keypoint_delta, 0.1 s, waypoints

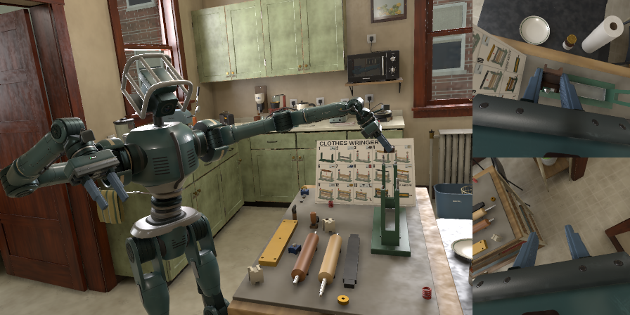R -311 267 825, 52 76 -39, -60 0 -80, 45. L 560 361 1442, 54 82 -20, -35 0 -93, 29. Base. Camera 655, -2 23 97, 100 10 0

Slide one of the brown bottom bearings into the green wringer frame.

R500499500500501501501500500 L501546498501499502499499494 B500500500
